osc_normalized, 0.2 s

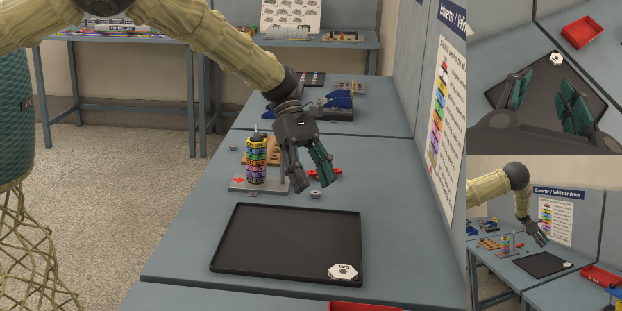R 888 -198 132, 33 -58 -74, -87 -50 0, 54. Base. Camera 799 -1257 591, -7 93 -36, 100 7 -1

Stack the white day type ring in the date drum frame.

[0.088, -0.291, -0.131, 0.001, -0.002, -0.139, 0.04, 0.000, 0.000, 0.000]
